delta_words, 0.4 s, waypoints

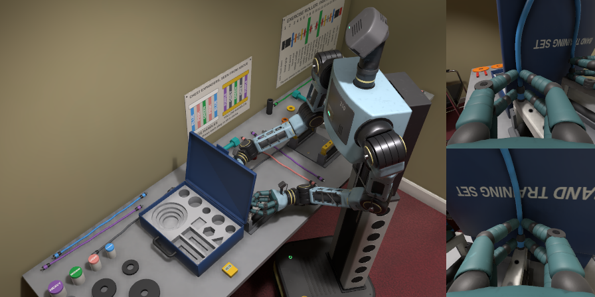R -12 1312 1199, -53 5 -85, -85 0 53, 2, tips 19 -9 132, 19 9 132, -19 12 130, -19 -12 130. L 108 1311 1086, -96 -4 -29, -29 6 95, 1, tips 19 6 132, 19 -11 132, -19 -11 131, -19 12 130. Base. Camera 1447, 0 68 73, 100 0 0

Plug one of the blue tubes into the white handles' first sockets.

R down 1 open 15t500490499i500510499m500506501r500494501 L right 1 down 1 near 1 ccw 1 open 16t500513499i500493498m500493501r500506501 B500500500
